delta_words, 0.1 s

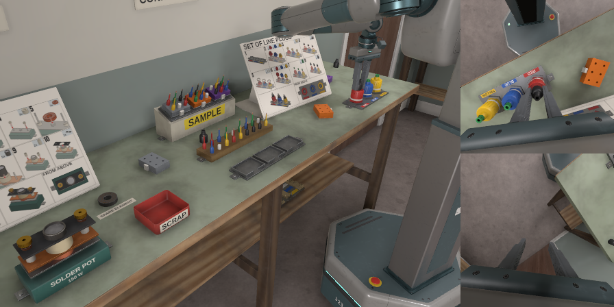R 956 452 1978, 0 100 0, -100 0 1, 62. L 535 571 1493, 0 100 1, -88 0 -47, 28. Base. Camera 651, 0 52 86, 100 0 0

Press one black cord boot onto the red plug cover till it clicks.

R left 1 away 1 tipaway 0 L left 1 down 13 near 1 tipaway 0 close 8 B500500500
